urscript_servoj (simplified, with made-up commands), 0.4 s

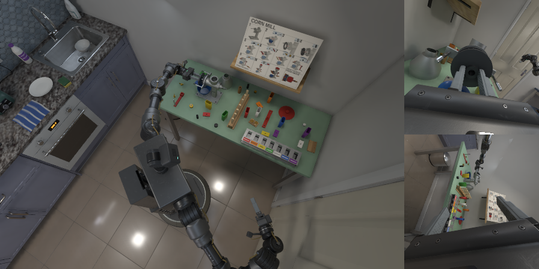R joints 1 72 32 115 -65 54 144, 388 -368 324, 19 95 -24, -14 27 95, 110. L joints 60 64 -70 31 -36 92 -126, 565 598 169, 56 -83 2, -80 -54 26, 30. Torso joints 747. Base. Camera 153 -337 1489, 14 36 -92, 88 -47 -5
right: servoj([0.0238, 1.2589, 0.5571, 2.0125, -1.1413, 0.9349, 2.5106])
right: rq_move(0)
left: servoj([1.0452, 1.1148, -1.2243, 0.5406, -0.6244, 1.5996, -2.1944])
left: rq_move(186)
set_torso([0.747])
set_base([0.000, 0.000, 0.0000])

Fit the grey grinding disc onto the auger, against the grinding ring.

right: servoj([0.0205, 1.2574, 0.5622, 2.0116, -1.1452, 0.9364, 2.5074])
left: servoj([1.0506, 1.1138, -1.2256, 0.5528, -0.6257, 1.5932, -2.1930])
left: rq_move(254)
set_base([0.000, 0.000, -0.0006])
